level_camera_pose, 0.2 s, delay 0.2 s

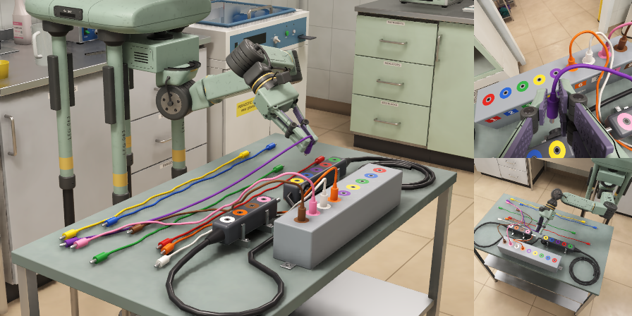R 160 546 1667, 56 60 -57, -80 19 -57, 14. Base. Camera 1576, 0 33 94, 100 -1 0
R540636667556560443420519443014 B500500500

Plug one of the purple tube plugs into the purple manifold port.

R550639654570538439431511428000
